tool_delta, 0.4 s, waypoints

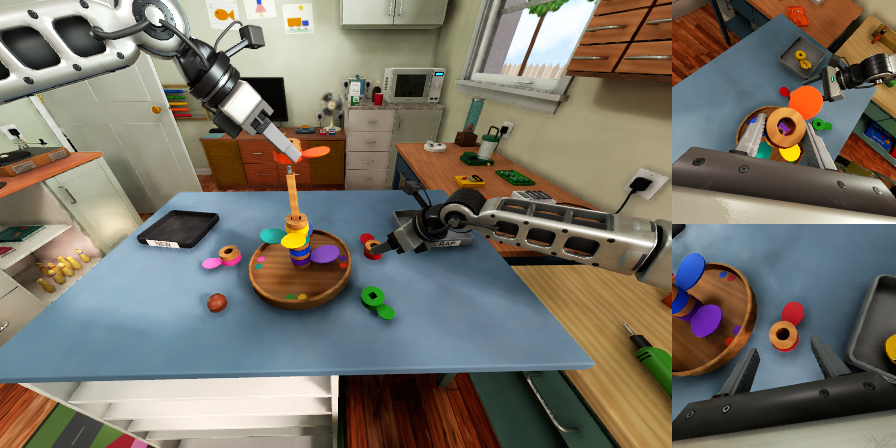R 126 366 424, -43 76 48, 74 0 67, 71. L -88 127 402, 55 77 33, 52 0 -86, 49. Base. Head 8 36. Camera 429, 0 59 81, 100 0 0

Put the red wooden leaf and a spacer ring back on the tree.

R498500556501500499492 L474499531500500500493
